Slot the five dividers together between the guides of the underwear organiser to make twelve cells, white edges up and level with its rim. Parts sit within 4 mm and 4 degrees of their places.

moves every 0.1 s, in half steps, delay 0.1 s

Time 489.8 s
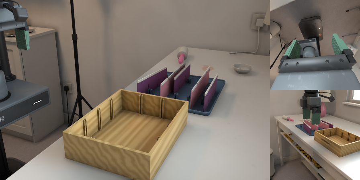C522 R420548429500600501449501414094e367493496

hold
B503500501
B512500503
B525500505
B537500508
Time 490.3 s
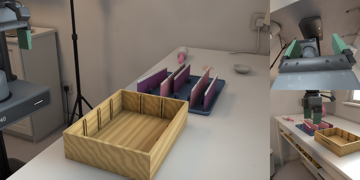C522 R427548426500600501449501414094e372493494

B546500510
B554501512
B560501513
B563501513
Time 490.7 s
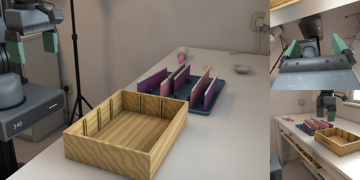C522 R448548418500600501452501412094e392493483

B563501512
B562501512
B557501511
B550500509
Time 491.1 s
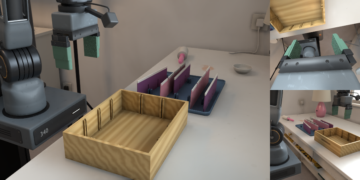C522 R477548408500600501456501410094e417493471

B542500508
B531500506
B519500505
hold
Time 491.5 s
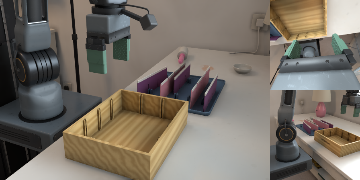C522 R489548404500600501457501410094e430493466

hold
hold
hold
hold
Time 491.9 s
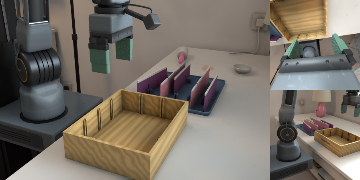C522 R489548404500600501457501410094e430493466

hold
hold
R512508526500488500460
R525516557500478500460
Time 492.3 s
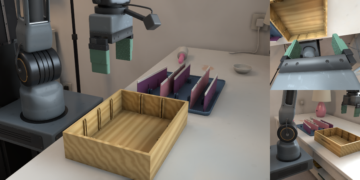C522 R491550408500600501463501407094e429493466

R534520576500470500460
R538524584500466500460
R542526588502464499460
R542524588502464499460
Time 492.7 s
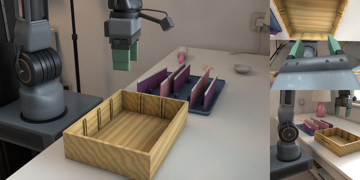C522 R498554424500600501484500401063e427493470

R542524588502464499460
R542524588502464499460
R542524588502464499466
R543526590502462499500
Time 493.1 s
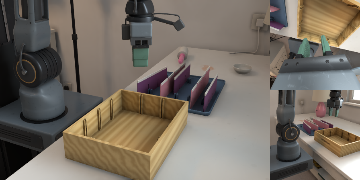C522 R507559443500600501511501401027e428493471

R543526590502462499500
R542524588502464499500
R542524588502464499500
R543524590500464500500
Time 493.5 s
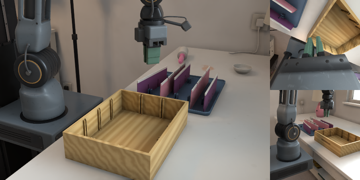C522 R517566465500600501541501409011e433493472

R542524588502464499500
R543524590502464499500
R543524587502464499500
R544524588502464499500
